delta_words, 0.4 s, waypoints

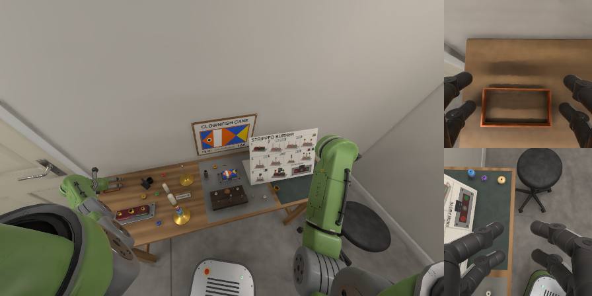R 436 528 302, 49 86 14, 28 -1 -96, 28, tips 18 -23 147, 18 22 146, -18 23 146, -18 -23 146. L -658 799 425, -10 87 49, 98 -1 21, 100, tips 18 58 147, 18 -58 147, -18 -58 147, -18 58 147. Base. Camera 830, 0 75 67, 100 0 0

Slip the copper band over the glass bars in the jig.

R right 1 open 1t500499500i500500500m500500500r500500500 L down 5 tipaway 0 open 1t500500500i500500500m500500500r500501500 B500500500
